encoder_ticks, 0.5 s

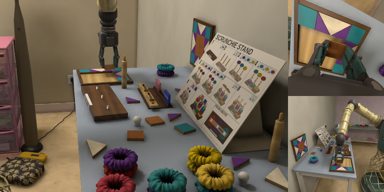R joints 119 2 42 91 -52 -50 -16, 748 106 64, 1 -1 -100, 97 -22 1, 49. Torso joints 607. Base. Camera 110 -1238 474, 49 79 -36, 85 -52 3
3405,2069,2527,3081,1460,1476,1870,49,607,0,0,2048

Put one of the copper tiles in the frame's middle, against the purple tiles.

3396,2055,2518,3080,1463,1494,1900,46,608,0,0,2048
